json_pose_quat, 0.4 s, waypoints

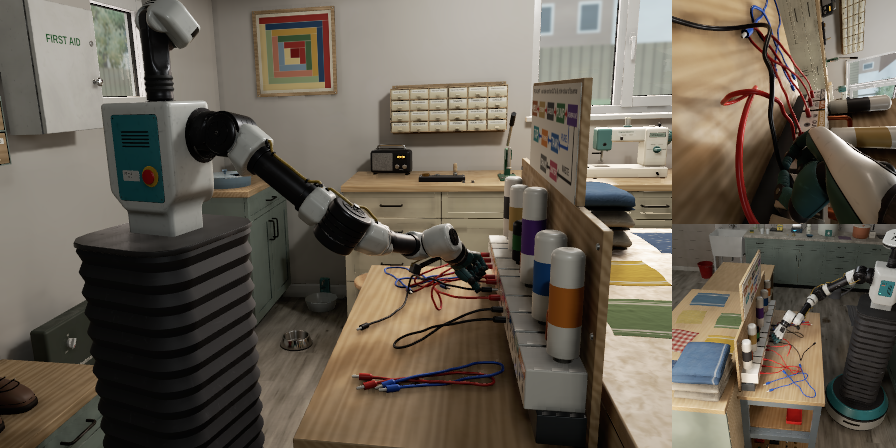R 403 -669 75, 16 -57 -81, 96 26 0, 0, tips 17 38 107, 19 54 108, 7 46 62, -10 44 56, -22 42 51. Base. Camera -1033 -968 593, 87 44 -22, 44 -90 -4
{"arm": {"position": [0.403, -0.669, 0.075], "rotation": [0.249, 0.577, 0.755, -0.188], "gripper": 0.000, "thumb": [0.017, 0.038, 0.107], "index": [0.019, 0.054, 0.108], "middle": [0.007, 0.046, 0.062], "ring": [-0.010, 0.044, 0.056], "little": [-0.022, 0.042, 0.051]}, "base": [0.000, 0.000, 0.000]}

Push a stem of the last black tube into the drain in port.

{"arm": {"position": [0.404, -0.675, 0.074], "rotation": [0.248, 0.578, 0.754, -0.189], "thumb": [0.019, 0.053, 0.098], "index": [0.022, 0.040, 0.099], "ring": [-0.010, 0.044, 0.055]}}
